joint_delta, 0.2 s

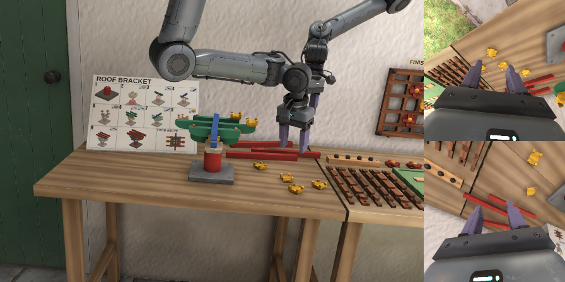R joints 42 70 -92 125 -54 -39 126, 223 -302 211, 1 1 -100, -11 99 0, 53. L joints 17 14 -99 107 -44 -77 71, 47 -69 169, 6 -18 -98, 96 29 0, 53. Torso joints 775. Base. Camera -670 707 508, 79 -53 -32, -54 -84 7

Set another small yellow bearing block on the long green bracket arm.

L563443411404581592473500 B500500500
